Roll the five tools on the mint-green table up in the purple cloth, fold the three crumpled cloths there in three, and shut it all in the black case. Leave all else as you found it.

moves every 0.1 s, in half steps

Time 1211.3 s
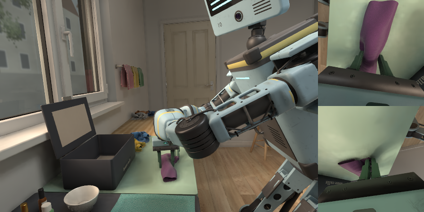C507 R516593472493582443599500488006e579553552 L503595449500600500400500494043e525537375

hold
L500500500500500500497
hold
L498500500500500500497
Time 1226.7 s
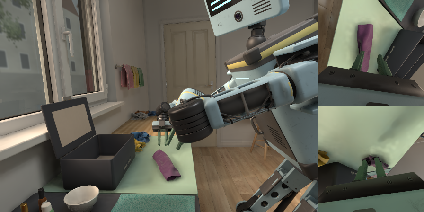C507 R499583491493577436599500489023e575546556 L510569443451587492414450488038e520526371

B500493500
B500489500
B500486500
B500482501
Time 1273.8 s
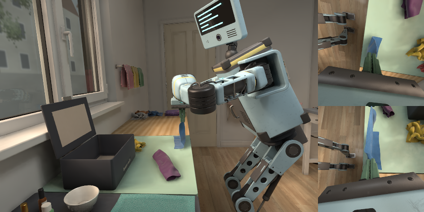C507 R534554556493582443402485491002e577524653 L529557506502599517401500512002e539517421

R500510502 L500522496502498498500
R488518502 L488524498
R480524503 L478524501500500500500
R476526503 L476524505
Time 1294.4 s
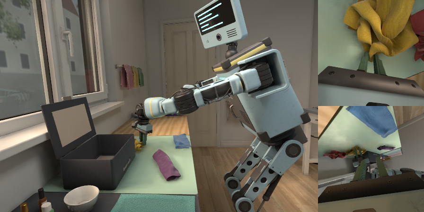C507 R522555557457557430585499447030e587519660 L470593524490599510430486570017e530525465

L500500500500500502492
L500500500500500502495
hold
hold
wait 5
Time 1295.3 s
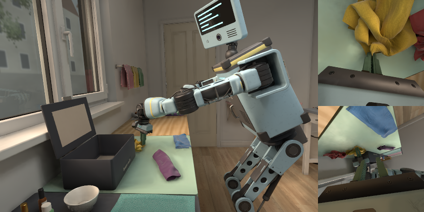C507 R522555557457557430585499447030e587519660 L470593524489599510430485570003e530525465

L502488498
L504472498e493482486
L506454496500500498500e491472480
L510442496
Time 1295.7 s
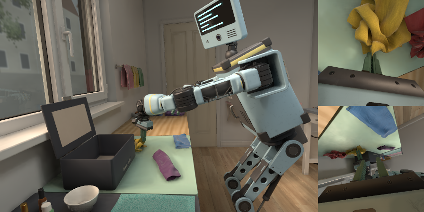C507 R522555557457557430585499447030e587520660 L471586524490599510429486569003e529522462

L514432495
L514432495
L516432495500500498500
L516432495502500498500
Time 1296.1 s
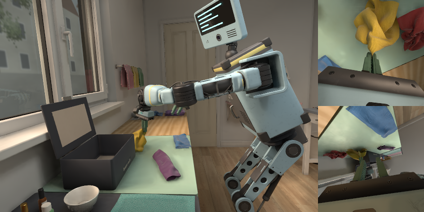C507 R522555557457557430585499447030e587520660 L474571523490599510429486569003e527516457

R500500500 L518432495
L520434493502500498500
L520434495502502498500e499466480
L520432493504502498500e499464478
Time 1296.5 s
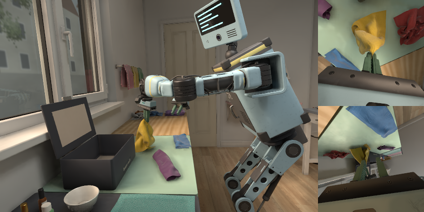C507 R522555557457557430585499447030e587519660 L478559522491599512430485569003e527510452

L522432493
L524436493502500498500
L524434495504500498500
L526434493
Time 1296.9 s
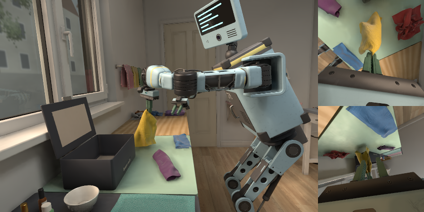C507 R522555557457557430585499447030e587519660 L483542520492599515429484569003e527503448

L526434491502500498500
L528436491502502498500
L528436491504502498500e505468482
L528436491
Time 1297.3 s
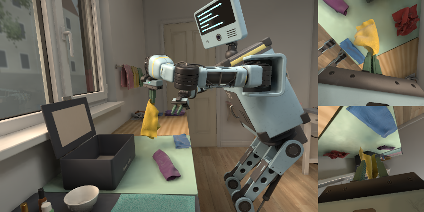C507 R522555557457557430585499447030e587519660 L489528518493598517430483569003e528497444

L526442491502500498500
L524452493502500498500
L518464495
L512476498
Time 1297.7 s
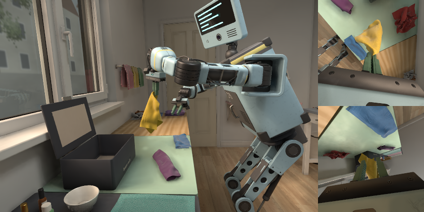C507 R522555557457557430585499447030e587519660 L494519517494598518430483569003e529493442

L506488498
hold
hold
hold
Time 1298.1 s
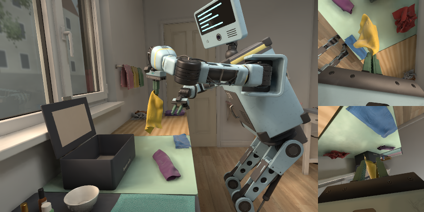C507 R522555557457557430585499447030e587519660 L494518516494598518430483569003e529492442

hold
hold
hold
hold
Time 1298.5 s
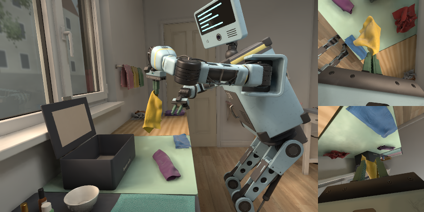C507 R522555557457557430585499447030e587519660 L494518516494598518430483569003e529492442

hold
hold
hold
hold
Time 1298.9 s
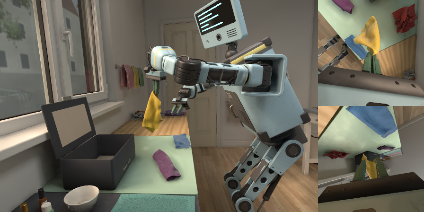C507 R522555557457557430585499447030e587519660 L494518516494598518430483569003e529492442

hold
hold
hold
hold
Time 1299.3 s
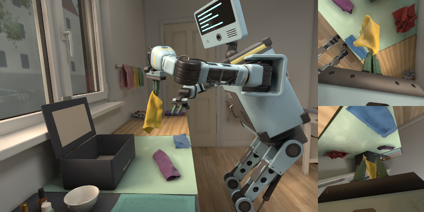C507 R522555557457557430585499447030e587519660 L494518517494598518430483569003e529492442

hold
hold
hold
hold
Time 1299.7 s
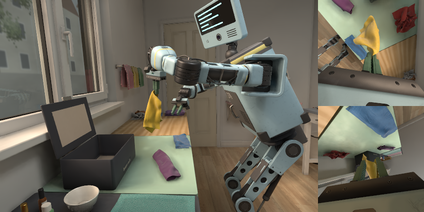C507 R522555557457557430585499447030e587519660 L494518517494598518430483569003e529492442

hold
hold
hold
hold
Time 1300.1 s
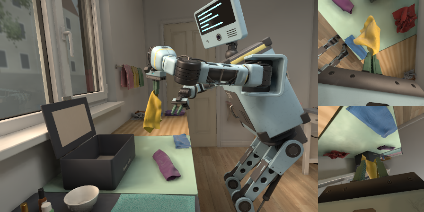C507 R522555557457557430585499447030e587519660 L494518517494598518430483569003e529492442

hold
hold
hold
hold
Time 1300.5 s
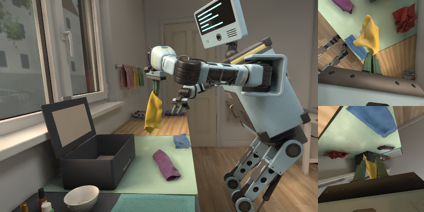C507 R522555557457557430585499447030e587519660 L494518516494598518430483569003e529492442

hold
hold
hold
hold
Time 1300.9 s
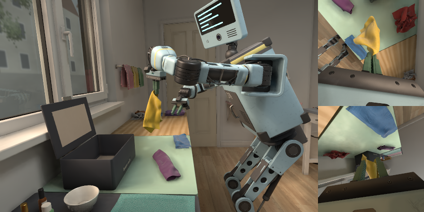C507 R522555557457557430585499447030e587519660 L494518516494598518430483569003e529492442

hold
hold
hold
hold
